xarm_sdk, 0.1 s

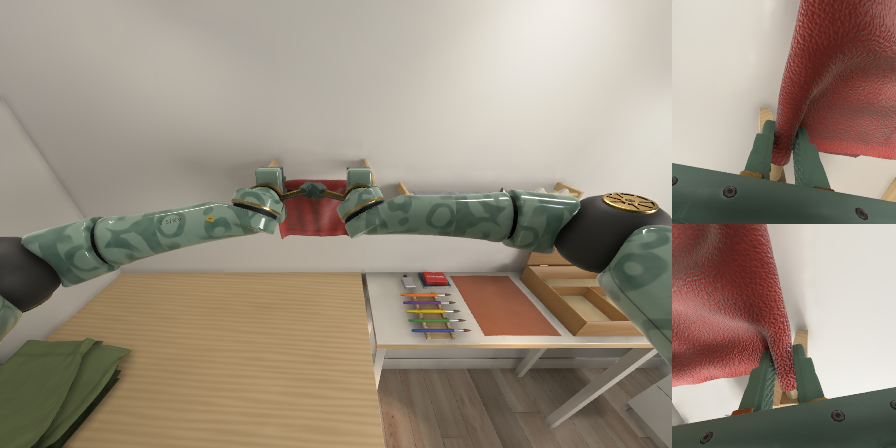R 656 -44 1281, 99 1 -16, 16 0 99, 20. L 658 137 1280, 99 2 -16, -16 0 -99, 20. Base. Head 0 32. Camera 129 0 1491, 85 0 -52, 0 -100 0
right.set_servo_cartesian([655.6, -44.0, 1280.6, 99.1, -0.1, 90.6])
right.set_gripper_position(151)
left.set_servo_cartesian([657.8, 137.4, 1280.1, -99.4, 0.4, -89.0])
left.set_gripper_position(151)
base.move(0.0, 0.0, 0.0)
head.move(0.1, 31.6)

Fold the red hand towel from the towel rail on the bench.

right.set_servo_cartesian([650.5, -43.9, 1280.9, 99.2, -0.1, 90.7])
right.set_gripper_position(132)
left.set_servo_cartesian([652.7, 137.4, 1280.4, -99.5, 0.4, -89.0])
left.set_gripper_position(131)
base.move(-0.2, 0.0, 0.0)
head.move(0.2, 31.6)
